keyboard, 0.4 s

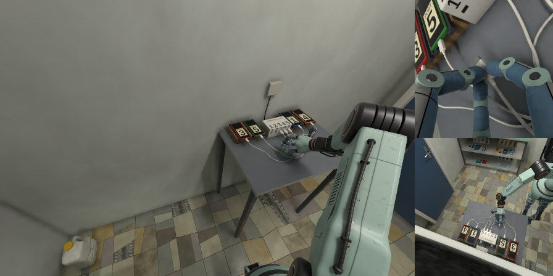R 427 649 615, -43 64 64, 39 77 -51, 8, tips 0 -8 142, 14 3 146, -13 3 145. Base. Camera 713, 0 70 71, 100 0 0

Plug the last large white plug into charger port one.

> a11 f8 w41 i2 e13 j1 x8
